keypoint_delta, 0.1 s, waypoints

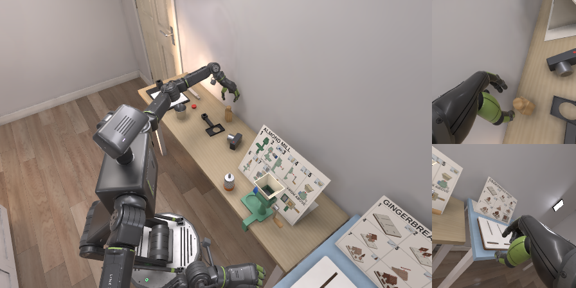R 127 923 229, 47 88 3, 88 -47 7, 22, tips 15 21 124, 15 73 126, 6 43 74, -10 41 66, -22 39 60. L 80 989 1261, -1 100 0, -98 -1 19, 51, tips 15 -14 125, 24 -80 125, 6 -80 125, -10 -40 66, -21 -39 59. Base. Camera 1166, 0 75 67, 100 0 0

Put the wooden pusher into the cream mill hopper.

R501500501497500498498500497t500500500i501499499m500500501l500500499 L497523499495501499504501498t500500500i500500500m500500500r500500500l500500500 B500500499
